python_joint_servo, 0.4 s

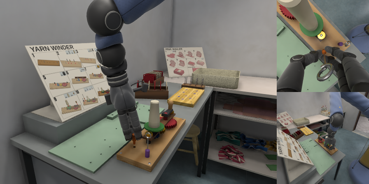R joints -36 130 20 124 -67 16 19, 548 -494 70, -15 -16 -97, -60 80 -4, 0, tips 0 -12 176, 15 15 178, -15 3 175. Torso joints 569. Base. Camera 320 -13 373, 38 -88 -29, -92 -39 0
arm.servo_j([-0.623, 2.266, 0.348, 2.170, -1.174, 0.275, 0.323])
arm.gripper.move(0.000)
arm.move_thumb(0.000, -0.012, 0.176)
arm.move_index(0.015, 0.015, 0.178)
arm.move_middle(-0.015, 0.003, 0.175)
torso.move(0.569)
base.move(0.000, 0.000, 0.000)

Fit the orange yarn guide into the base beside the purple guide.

arm.servo_j([-0.625, 2.259, 0.348, 2.169, -1.170, 0.277, 0.327])
arm.move_thumb(0.000, -0.003, 0.172)
arm.move_index(0.015, 0.003, 0.173)
arm.move_middle(-0.015, 0.002, 0.175)
